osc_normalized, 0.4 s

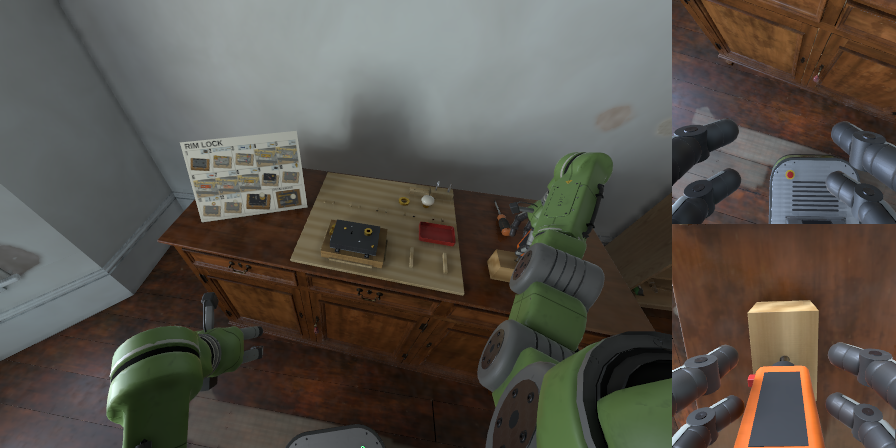R 513 -609 1103, -1 -1 -100, 94 -35 0, 56, tips 19 -36 147, 18 36 147, -18 36 147, -18 -36 146. L 311 168 1151, 42 0 -91, 0 -100 0, 58, tips 18 37 147, 18 -37 147, -18 -37 147, -18 37 147. Base. Camera 111 -13 1688, 68 -8 -73, -12 -99 0

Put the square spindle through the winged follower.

[0.096, 0.268, 0.050, 0.000, 0.000, 0.000, 0.11, 0.000, 0.000, 0.000, 0.000, 0.000, 0.000, 0.000, 0.000, 0.000, 0.000, 0.000, 0.000, 0.000, 0.003, 0.000, 0.000, 0.000, 0.000, 0.08, 0.000, 0.000, 0.000, 0.000, 0.000, 0.000, 0.000, 0.000, 0.000, 0.000, 0.000, 0.000, 0.000, 0.000, 0.000]
